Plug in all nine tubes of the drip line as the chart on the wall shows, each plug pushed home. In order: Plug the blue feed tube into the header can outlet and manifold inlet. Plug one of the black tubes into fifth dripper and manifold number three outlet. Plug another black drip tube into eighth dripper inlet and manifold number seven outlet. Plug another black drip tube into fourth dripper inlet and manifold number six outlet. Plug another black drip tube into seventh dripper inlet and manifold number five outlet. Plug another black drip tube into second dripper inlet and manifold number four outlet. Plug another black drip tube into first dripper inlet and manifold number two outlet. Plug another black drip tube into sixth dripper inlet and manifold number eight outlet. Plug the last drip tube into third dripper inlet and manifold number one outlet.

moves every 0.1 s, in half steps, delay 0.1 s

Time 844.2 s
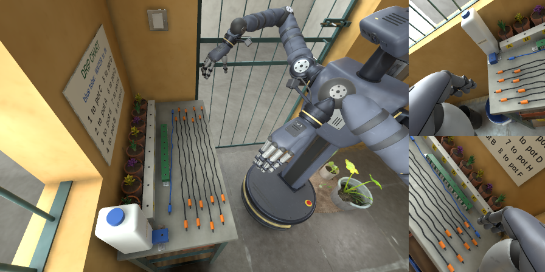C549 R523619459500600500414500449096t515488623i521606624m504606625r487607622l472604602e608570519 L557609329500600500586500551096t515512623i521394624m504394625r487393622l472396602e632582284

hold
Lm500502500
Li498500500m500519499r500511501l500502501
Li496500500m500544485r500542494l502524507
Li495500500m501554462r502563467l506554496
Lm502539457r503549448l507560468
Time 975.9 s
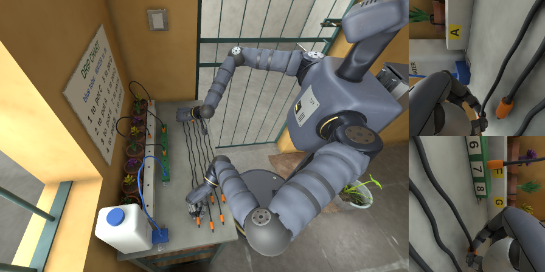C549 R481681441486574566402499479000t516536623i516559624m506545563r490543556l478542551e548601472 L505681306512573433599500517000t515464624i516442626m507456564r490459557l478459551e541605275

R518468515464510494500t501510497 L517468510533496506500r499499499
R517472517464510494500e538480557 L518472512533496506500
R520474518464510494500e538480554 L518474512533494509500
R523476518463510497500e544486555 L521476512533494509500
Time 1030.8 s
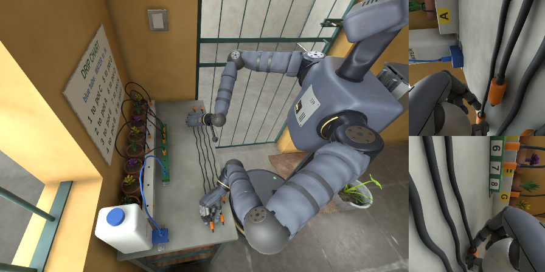C549 R494685438484563576402500480001t515536623i516560624m506544573r490540565l478539559e547605468 L518685303512564424599500516008t514470625i515436626m506457574r490460566l478461560e540608277

Rt502516494i503483494m500500497r500500497l501501497 Lt501495500i501505500
Rt503522491i504478491m500500497r500500497 Lt501494500i501506500
R500502500t503523490i504477490m500500497r500500497l500500498 Lt501494500i501507500
Rt504525489i505475489m500500497r500500497l500500498 L502502499t500494500i501508500
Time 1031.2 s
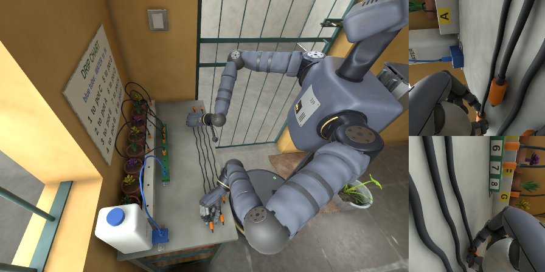C549 R494685438484563576402500480000t515537623i516559624m506544569r490540561l479540555e547605468 L517685303512564424599501515003t515466625i515438626m506457574r490460566l478461560e540608277

Rm500500497l500500498 Lt501498499i501505498
Rm500500497r500501497l500501498 Lt502488495i503515494m500500499r500500499l501500499
Lt503477490i505525488m500500497r500500497l501500497
Rm500500497l500501498 Lt504470486i506531485
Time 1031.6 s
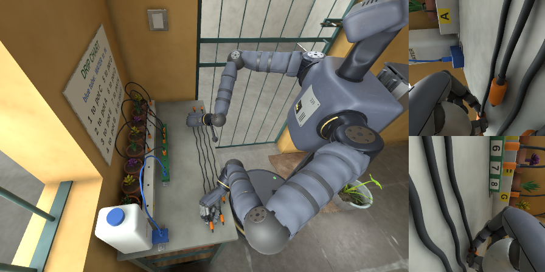C549 R494685438484563576402500480000t515537623i516559624m507544566r490541558l479541552e547605468 L517685303511564424599501515001t515464624i516441626m506457573r490460565l479461559e540608277

Rr499501499 Lm500500497r500500497l501500497
Lm500500497r500500497
Lm500500497r500500497l500500498
Rm500501499r500502499 Lm500500497r500500497l500500498
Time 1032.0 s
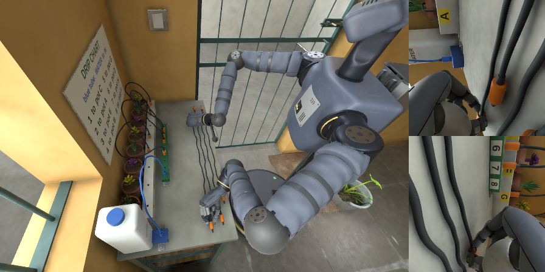C549 R494685438484563576402500480000t515537623i516559624m507544563r490542556l478541551e547605468 L517685303511564424599501515000t515463624i516441626m506456569r490460561l479461556e540608277

hold
R500500500497500500500 L500500500502500499500m500500497r500499497l500499498
R500490500490500497500 L502490499510500500500
R501476502480502497500 L502478499518498502500m500500497l500499498
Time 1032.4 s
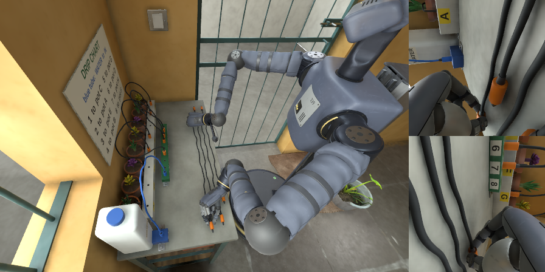C549 R494685438484565575402500480000t515537623i516559624m507545562r490543556l478541551e547605469 L518684303512565425599500515000t515463624i516441626m506456566r490459558l479460553e540608277

R502464503473504497500t503519493i503482493l500501500 L502468499525496504500t502479492i504524490r499499498
R502460503468506496500t502511497i502490497 L503464498531496505500t502487496i503516494m500499498l500499498
R504464502464508494500t502510497i502490497 L506464498533496506500t502488496i502515494r500499499
R507468503464508494500e529476548 L506468498532496507500m500499499r500498499l500499499e549470451
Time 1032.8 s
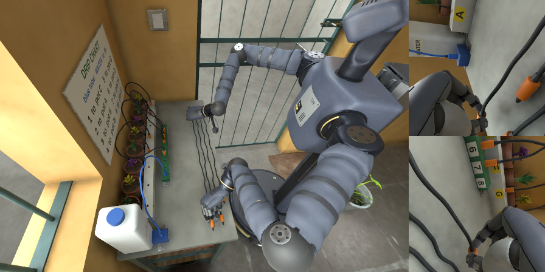C549 R495678438489580560401499483001t515536624i516560625m507545562r490544556l478542551e551601478 L518678303511579440598500518001t515464624i517441626m506456563r490458556l478459551e547603268

R508472504465508495500e530476545 L508474497532496507500t502486495
R508474504465508495500e533488543 L508476497532494507500
R510474503465508495500e536494543 L508476497533494509500e565488457
R510476503466508497500e536496541 L509476499531494510500
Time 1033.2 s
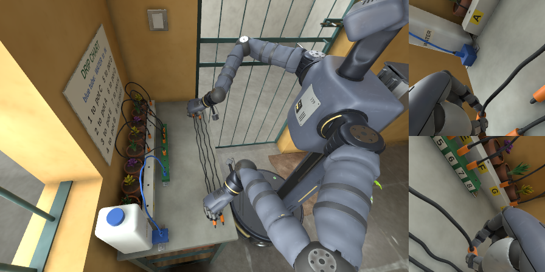C549 R497672438496593537401499490001t515536624i516560625m507545562r490544556l478542551e558596488 L519673304508592461598501522001t515465624i517441626m506455563r490457555l478458550e559597257

R508474501464508498500e538498539 L509476499531492512500t503484495i502516495e567496463
R508472501466510500500e535494536 L504472499530490515500t503486495i502514495
R507474500466510500500 L503474500530490515500
R502468496466508500500 L496470501529488514500
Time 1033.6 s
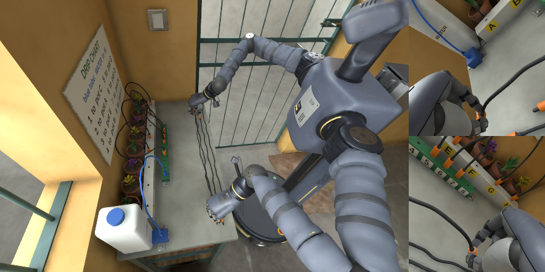C549 R499667437498599512400498497001t515536624i516560625m507545562r490544556l478542551e566596497 L520668304500599484596504528001t515464624i517441626m506455563r490457555l478458550e573596249

R500468493464506498500 L490470503531488512500
R500466490463506497500 L482468505531490512500
R504464485463506497500 L480464509531490512500
R509462479465504495500 L480462517531490510500
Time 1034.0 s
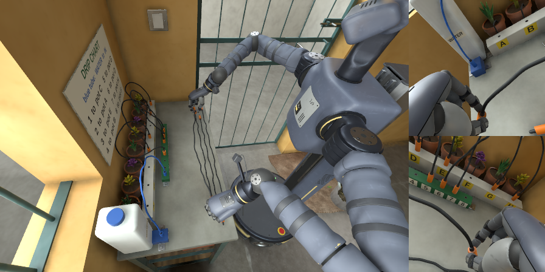C549 R499659434499599484400500502001t515536624i516560625m507545562r490544556l478542551e573596503 L517661306491599507593506537001t515465624i517441626m506455563r490457555l478458550e585595245

R509458471465504495500 L477460523533492509500
R508454463464502494500e509488506 L469456529533492509500
R505454455464502491500e500488500 L461456535532492507500
R499456450464504491500 L453458541533490506500
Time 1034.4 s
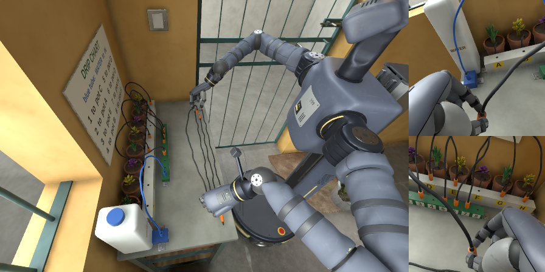C549 R501649426503591458400505504001t515536624i516560625m507545562r490544556l478542551e577595506 L511651313483594530589502545001t515465624i517441626m506455563r490457555l478458550e589594244

R496466446464504491500 L450466540532490504500
R496474449467504491500 L447474540532490504500
R495478447473504492500 L438480541525488504500
R493480441481506494500 L428482541517484503500
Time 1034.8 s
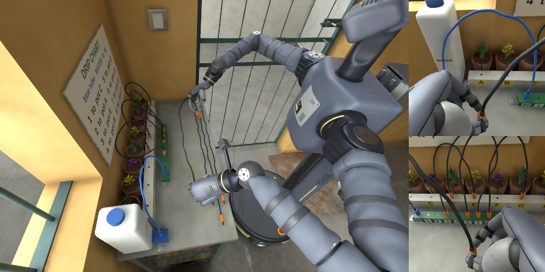C549 R500642414507577437401513505001t515536624i516560625m507545562r490544556l478542551e575596504 L499644322477584550586493551001t515465624i517441626m506455563r490457555l478458550e581593246

R488488442490508497500 L415488536507480500500e410488542
R485494447498510497500 L406496530500478500500e404486551
R483498456503510493500 L405512525496478505500t503484495i501516494e410494556
R482500461503510490500 L409532517497480510500t503481493i502519492e423510554
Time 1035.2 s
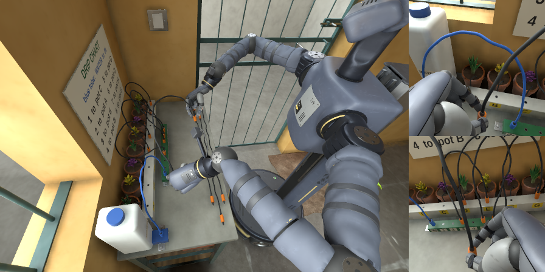C549 R498639401506573432402517510001t515536624i516560625m507545562r490544556l478542551e568597498 L480642330469581550577491563001t515465624i517441626m506455563r490457555l478458550e562591255

R484500467504506492500 L418552512496486512500t504478492i504521491e439520548
R484498474502504496500 L427566508498492514500t504475490i505524489
R489498481 L439570504498496511500t503473489i501527487
R490498485500500500500 L451564503499498508500t507472487i498531484
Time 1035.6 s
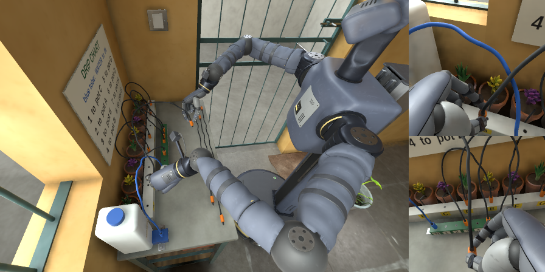C549 R494639395506574433404522515001t515536624i516560625m507545562r490544556l478542551e561596491 L462654333458579545572498570000t512462624i520442626m506455563r490457555l478458550e548595266

R494500487e489492488 L468546503t510472487i504530485
R497500492 L480528502
L490512500t508474489i505526488
R500498500 Lt504482493i503519492
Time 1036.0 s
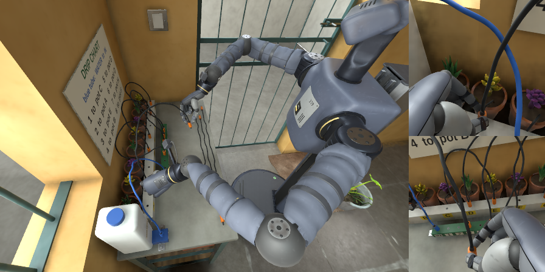C549 R493639393506574433404522515001t515536624i516560625m507545562r490544556l478542551e558595489 L455662333456578544572500570000t517464624i516442626m506455563r490457555l478458550e543601271

Lt500487495i502514495
hold
Lt498486495
hold
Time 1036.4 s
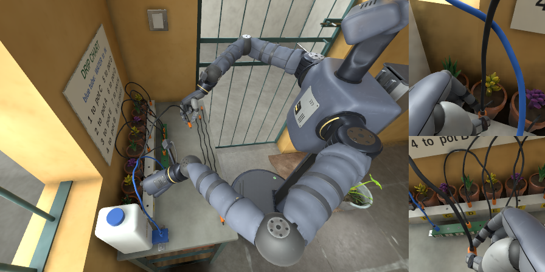C549 R493639393506574433403522515001t515536624i516560625m507545562r490544556l478542551e558595489 L455663333456578544572501570001t519464624i516441626m507455563r490457555l478458550e543601271

hold
hold
hold
hold
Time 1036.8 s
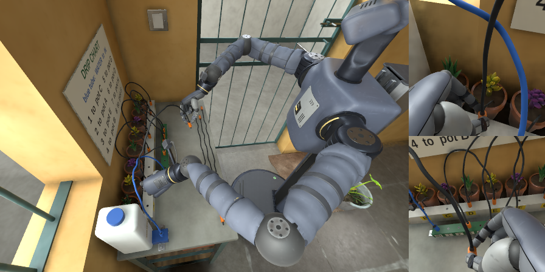C549 R493639393506574433403522515001t515536624i516560625m507545562r490544556l478542551e558595489 L455663333456578544572501570001t517464624i516441626m507455563r490457555l478458550e543601271

R475496510500492500500
R452490522500482500500
R450488523500480500500
R463492517500482500500
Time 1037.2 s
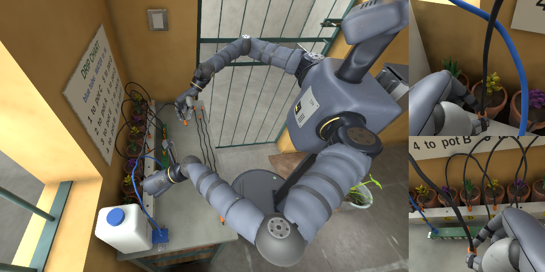C549 R486638395512574434403522507001t515536624i516560625m507545562r490544556l478542551e558595488 L455663333456578544572501570001t517464624i516441626m507455563r490457555l478458550e543601271

R480496509
Lt499486496
hold
hold
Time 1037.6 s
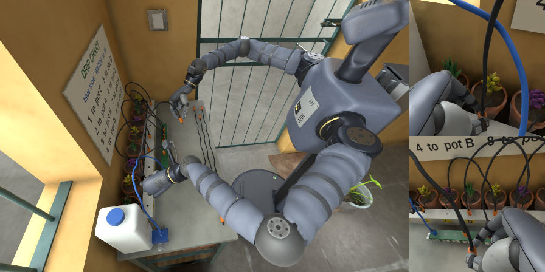C549 R483637397516574435402522501001t515536624i516560625m507545562r490544556l478542551e556596486 L455663333456578544572501570001t517465624i516441626m507455563r490457555l478458550e543601271

hold
hold
R500500500500498500500 L502506503494500502500
L503512505491500504500
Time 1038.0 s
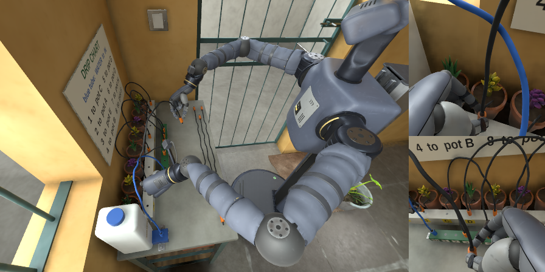C549 R483637397516574435402522501001t515536624i516560625m507545562r490544556l478542551e556596486 L455663333456578544571501570001t516465625i516441626m507455563r490457555l478458550e543601271

L502512503
L499508498498500501500
L497506495
L498506494
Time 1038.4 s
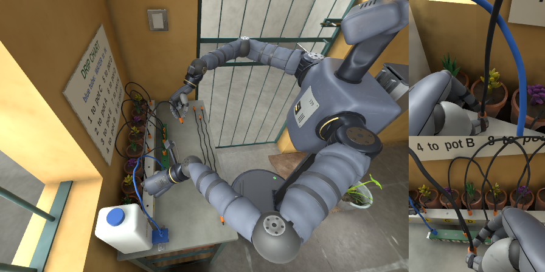C549 R483637397517574435402522500001t515536624i516560625m507545562r490544556l478542551e556596486 L455665333454579541571505570001t516465625i516441626m507455563r490457555l478458550e542602272

L499506498
L500508500
hold
Rt501509497i501488496 Lt500483493i503518493
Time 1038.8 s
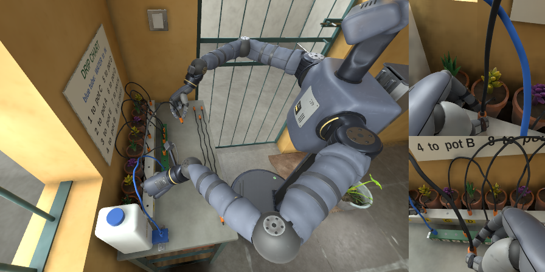C549 R483637397516574435402522500001t515536624i516560625m507545562r490544556l478542551e556596486 L455666333454579541571505570001t516465625i516441626m507455563r490457555l478458550e542603273

Lt500480492i504520492
Lt500477490i504523490
Lt501475489i505526488
Lt501473488i502529486
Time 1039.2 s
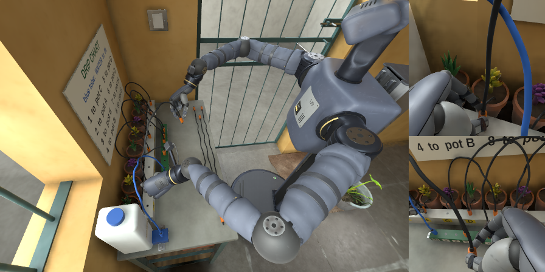C549 R483637397517574435402522500002t515535624i516559625m507545562r490544556l478542551e556596486 L455666333454579541572505570000t516463624i519441626m506455563r490457555l478458550e542603273

Lt502472487i504531484
Li506530485
hold
hold
L502510499t504468484i507534481
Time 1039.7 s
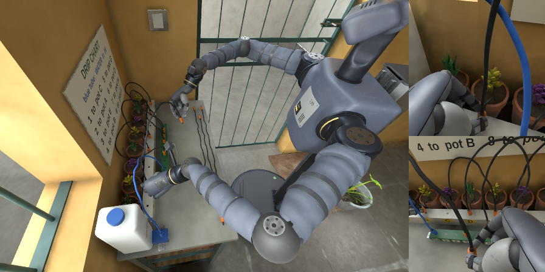C549 R483637397516574435402522500002t515535624i516559625m507545562r490544556l478542551e556596486 L455666333454579541572505570000t515463624i516441626m507455563r490457555l478458550e542603273

L502516499t504467483i507535480
L503520498
R497502500 L503522498
L502522499
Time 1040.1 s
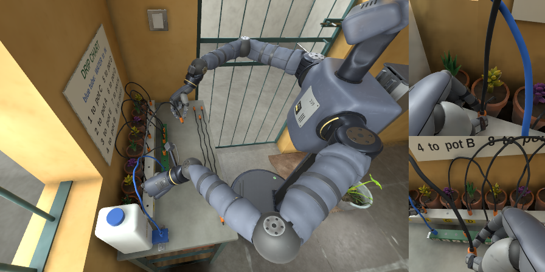C549 R483637397516574435402522500002t515535624i516559625m507545562r490544556l478542551e556596486 L455667333454578541571506570000t516463624i516441626m507455563r490457555l478458550e543604272

hold
hold
hold
hold
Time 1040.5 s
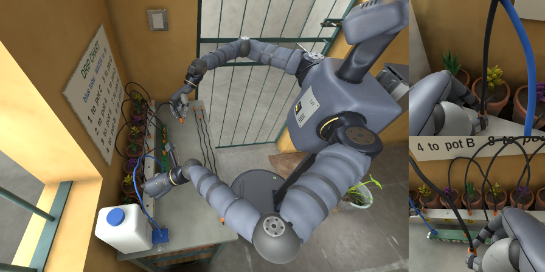C549 R483637397516574435402522500002t515535624i516559625m507545562r490544556l478542551e556596486 L455667333453578541571506570000t516463624i516441626m507455563r490457555l478458550e543604273

hold
L500510500t501483493i503519492
L500504500t499500500i500501500
L500504500t500501500i500499500
L500502500t500502500i500498500
L500500500t501503500i500497500
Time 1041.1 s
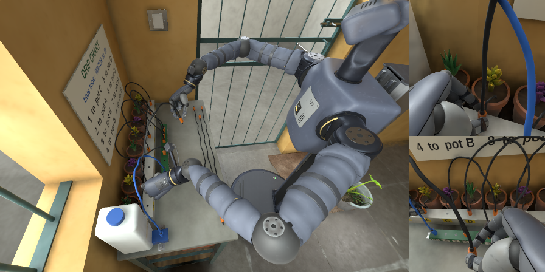C549 R482637397517574435402522500002t515535624i516559625m507545562r490544556l478542551e556597486 L455667333454579541571505570002t516465624i516439626m507455563r490457555l478458550e543604272

L500494500t500503500
L498486501506500498500
L497482502513500498500i499500499m500500502r500501502l500501501
L497488500t499501500m500501507r500502506l501502505
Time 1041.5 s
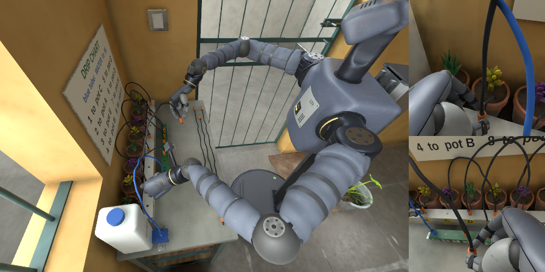C549 R482637397517574435402522500002t515535624i516559625m507545562r490544556l478542551e556596486 L455666333455579542572503570007t516468624i516437626m506455563r490457555l478458550e543603272

Lm500501505r500502504l500502504
Lm500501507r500501506l501501506
Lm500500505r500501505
Lt499497500i500504500m500500505r500501505l501500504
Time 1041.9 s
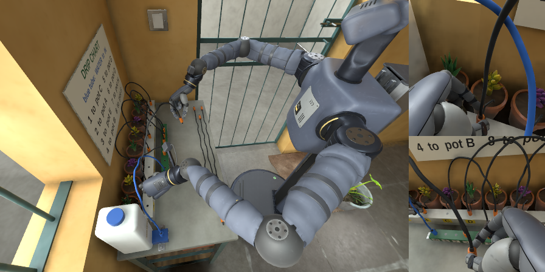C549 R482637397517574435402522500002t515535624i516559625m507545562r490544556l478542551e556596486 L454665333455577545571500570007t516469624i515437625m507456569r490459561l478461555e544603271

L503498500
Lt500497500i501505500
Rt500510497 L502498499t500497500i500505500
Lt500497500i500505500
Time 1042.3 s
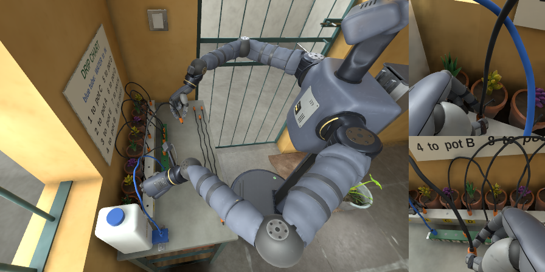C549 R482637397517574435402522500002t515535624i516559625m507545562r490544556l478542551e556596486 L454664333455577545572500570003t515466624i516440625m507457574r490460566l479461559e544603271

Lt500497500i501505500
Lt500497500i501504500
L501502502t500496499i501506498
L501508502t502483494i503518493m500500498r500499498l500500498e497494502
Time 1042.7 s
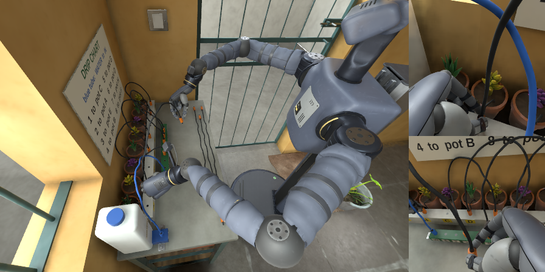C549 R482637397517574435402522500002t515535624i516559625m507545562r490544556l478542551e556596486 L455664333455577545571500570000t515464624i516445626m507457574r490460566l479461559e544603271

L501516502t503473488i505528486m500500497r500500497e495500506
L502522499t503470486i506531484m500500497r500500497l501500497
L502530499m500500497r500500497
L502540496m500500497r500500497l501499498
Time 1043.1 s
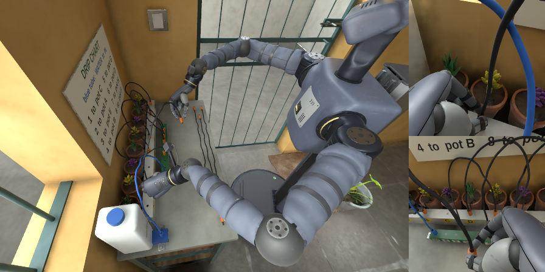C549 R483637397516574435402522500002t515535624i516559625m507545562r490544556l478542551e556596486 L455665333455576546571501570000t516463624i517446626m507456572r490460564l479461558e543603271

L502548496m500500497r500500497l500500498
L504552495m500500497r500500497l500500498
L504552495m500500497l500500498
L502548496m500500497r500499497l500499498
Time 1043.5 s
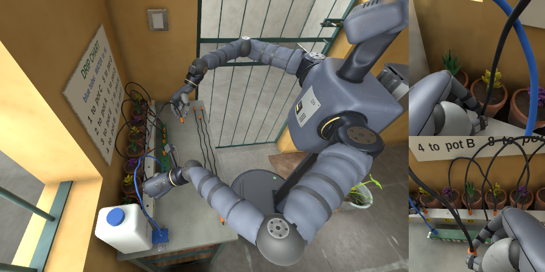C549 R483637397516574435402521500002t515535624i516559625m507545562r490544556l478542551e556596486 L455666333453575546572502570000t516462624i517447626m507456567r490460560l479460554e544604271

L502526499
L501508502m500499498l500499498
L501500502
L501494502m500499498r499499499l500499499
